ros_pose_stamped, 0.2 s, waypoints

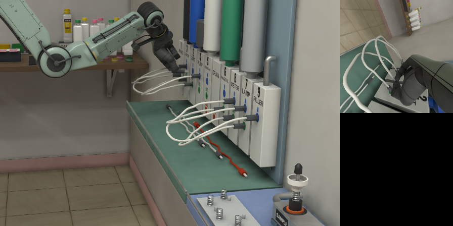R 735 143 164, 56 -11 -82, 7 99 -8, 0, tips 22 45 130, 26 64 131, 8 54 76, -13 51 67. Camera 163 -1747 552, 27 93 -26, 96 -28 2
pose: {position: {x: 0.7352, y: 0.1430, z: 0.1640}, orientation: {x: 0.021, y: 0.955, z: -0.051, w: 0.293}}
gripper: {position: 0.0000}
thumb: {thumb_x: 0.0224, thumb_y: 0.0453, thumb_z: 0.1298}
index: {index_x: 0.0256, index_y: 0.0640, index_z: 0.1313}
middle: {middle_x: 0.0080, middle_y: 0.0535, middle_z: 0.0760}
ring: {ring_x: -0.0134, ring_y: 0.0513, ring_z: 0.0674}

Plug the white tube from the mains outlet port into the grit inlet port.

pose: {position: {x: 0.7388, y: 0.1430, z: 0.1640}, orientation: {x: 0.033, y: 0.951, z: -0.057, w: 0.301}}
thumb: {thumb_x: 0.0229, thumb_y: 0.0546, thumb_z: 0.1244}
index: {index_x: 0.0268, index_y: 0.0550, index_z: 0.1259}
middle: {middle_x: 0.0080, middle_y: 0.0530, middle_z: 0.0766}
ring: {ring_x: -0.0133, ring_y: 0.0507, ring_z: 0.0676}
